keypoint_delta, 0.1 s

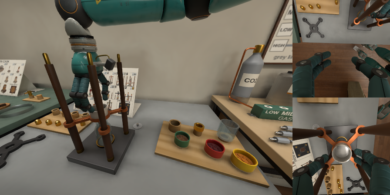R -160 136 289, 1 100 1, -24 1 -97, 64, tips 0 -41 146, 12 40 147, -12 40 147. L -330 12 139, -1 100 0, 97 1 -22, 51, tips 0 35 146, 12 -34 147, -12 -33 147. Base. Head -41 23. Camera 1073, 0 39 92, 100 0 0

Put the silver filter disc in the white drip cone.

R501468501494501479506500523t500512500i500488500m500488500 L500500500504500499496500501t500500500i500501500m500500500 B500500500
